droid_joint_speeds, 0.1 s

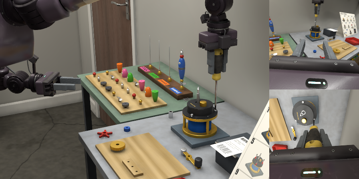R joints 122 55 -139 67 -77 24 -148, 523 -502 235, 0 0 -100, 91 -41 0, 33. L joints -28 31 -38 121 -13 11 1, 298 -78 159, 50 -87 0, -87 -50 0, 49. Torso joints 780. Base. Camera -629 -1207 693, 69 63 -36, 67 -75 -4

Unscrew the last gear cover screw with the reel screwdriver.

[-0.17, 0.14, 0.42, 0.00, -0.20, -0.27, 2.10, 1.00, 0.00, 0.00, 0.00, 0.00, 0.00, 0.00, 0.00, 0.55, 0.000, 0.000, 0.000, 0.00]
